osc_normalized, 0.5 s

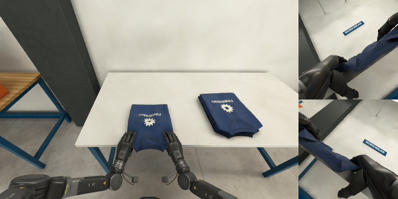R 442 -104 -18, 81 24 -54, 52 16 84, 89, tips 15 -5 124, 21 99 126, 4 99 125, -12 99 122, -28 99 105. L 441 99 -18, 81 -22 -54, -52 14 -84, 88, tips 15 5 124, 21 -99 125, 4 -99 125, -13 -99 122, -28 -99 105. Base. Head 0 43. Camera 73 0 678, 73 0 -68, 0 -100 0

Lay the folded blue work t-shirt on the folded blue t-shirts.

[0.000, 0.000, -0.043, 0.000, 0.000, 0.000, -0.83, 0.000, 0.000, 0.000, 0.000, -0.004, -0.007, 0.000, 0.000, 0.000, 0.000, 0.000, 0.000, 0.000, 0.000, 0.000, 0.001, 0.001, -0.045, 0.006, -0.007, 0.000, -0.83, 0.000, 0.000, 0.000, 0.000, 0.000, 0.000, 0.006, 0.001, 0.005, 0.000, 0.000, 0.000, 0.000, 0.000, 0.000, 0.000, 0.000, 0.000, 0.000, 0.000]
